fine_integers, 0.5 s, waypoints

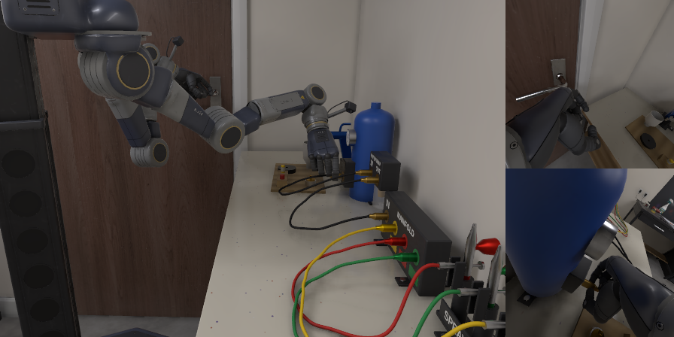R 605 -157 844, 17 -8 -98, -41 -91 0, 1, tips 16 36 105, 18 58 107, 6 45 63, -10 44 56, -22 42 50. L 411 291 1022, 52 -48 -71, -68 -73 0, 17, tips 17 -24 106, 17 -69 108, 7 -43 74, -10 -40 67, -21 -39 60. Base. Camera 10 -975 1179, 39 87 -29, 91 -40 0
60497,-15664,84383,30173,-6486,2776,74,1635,3608,10461,1837,5845,10713,640,4518,6251,-977,4350,5578,-2157,4205,5034,41135,29142,102248,24814,-9788,10313,1702,1707,-2443,10604,1742,-6945,10766,659,-4346,7444,-1001,-3981,6670,-2101,-3895,5956,0,0,0

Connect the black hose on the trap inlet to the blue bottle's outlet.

60943,-15946,84458,30182,-6396,2885,18,2215,6187,8691,2566,3012,8304,644,4438,6196,-986,4296,5535,-2156,4203,5015,41237,29127,102202,24829,-9790,10282,1729,1700,-2429,10603,1744,-6941,10770,659,-4347,7454,-1006,-3983,6651,-2069,-3886,5965,9,-14,2
